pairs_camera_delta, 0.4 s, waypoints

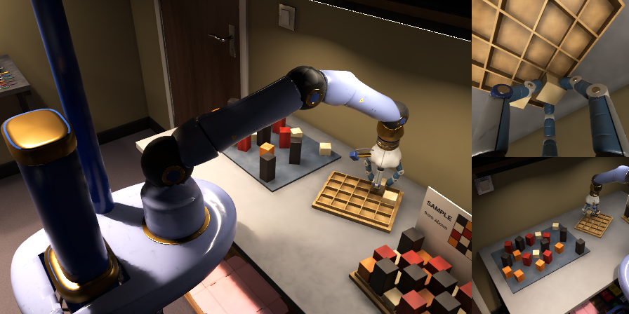R 440 77 1223, 8 76 65, 47 -60 64, 36, tips 0 -24 145, 24 12 146, -25 12 146. Base. Camera 817, -2 -82 -57

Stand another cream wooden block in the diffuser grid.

position x=+0 y=+7 z=+5 grip=-15 thumb thumb_x=+0 thumb_y=+6 thumb_z=-2 index index_x=-15 index_y=-4 index_z=-6 middle middle_x=+15 middle_y=-4 middle_z=-6 | base forward=+0 left=+0 turn_left=+0.0
